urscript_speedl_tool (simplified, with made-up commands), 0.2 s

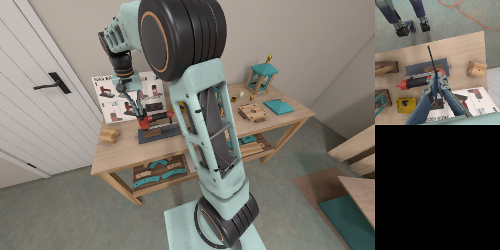R -235 389 464, -1 100 0, -94 -1 -35, 3. Base. Camera 619, 0 72 69, 100 0 0

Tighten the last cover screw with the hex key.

speedl(in_tool([-0.002, -0.009, 0.000, -0.01, 0.01, -2.20]), a=5)
rq_move(255)
set_base([0.000, 0.000, 0.00])
